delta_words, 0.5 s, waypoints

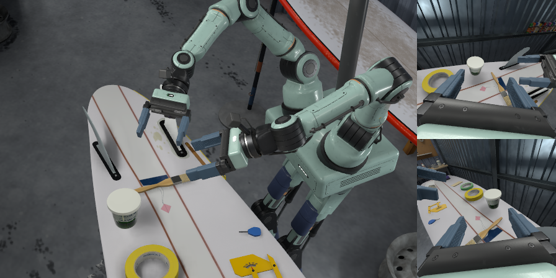R -82 917 1026, -23 35 -91, -97 -2 24, 94. L 11 865 889, -89 45 6, 9 5 100, 94. Camera 2061, 3 67 74, 100 -5 0

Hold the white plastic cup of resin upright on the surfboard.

R left 30 down 44 near 99 tipaway 6 cw 15 tipright 3 L left 124 down 28 near 36 tipaway 1 ccw 3 tipright 8
